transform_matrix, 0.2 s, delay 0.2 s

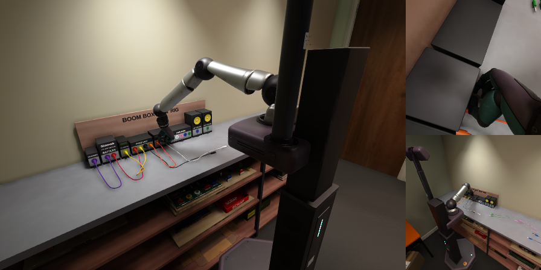R 700 196 33, 28 43 -86, -7 -88 -47, 0, tips 15 38 105, 18 56 109, 6 45 63, -10 43 56, -22 42 51. Base. Camera -315 594 515, 76 -53 -38, -58 -81 -3
matrix: 0.958 -0.075 0.275 0.700 -0.193 -0.881 0.432 0.196 0.210 -0.467 -0.859 0.033; gripper: 0.000; thumb: 0.015 0.038 0.105; index: 0.018 0.056 0.109; middle: 0.006 0.045 0.063; ring: -0.010 0.043 0.056; little: -0.022 0.042 0.051
base: 0.000 0.000 0.000

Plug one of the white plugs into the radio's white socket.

matrix: 0.960 -0.037 0.278 0.698 -0.162 -0.882 0.443 0.194 0.228 -0.470 -0.853 0.031; thumb: 0.020 0.057 0.091; index: 0.023 0.036 0.092; ring: -0.010 0.043 0.055; little: -0.021 0.042 0.050
